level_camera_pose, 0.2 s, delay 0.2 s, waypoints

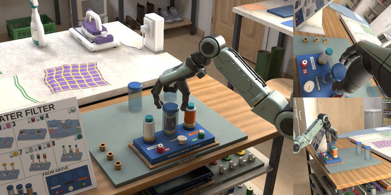R 90 749 1273, 0 100 0, -95 0 31, 64, tips 19 14 149, 31 97 150, 8 97 150, -13 48 80. Base. Camera 927, 0 49 87, 100 0 0
R522687568500600500405500531064t500500500i500500500m500500500r500500500 B500500500

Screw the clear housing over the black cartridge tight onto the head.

R522689568500600500405500531056t500508499i499496500m500496500
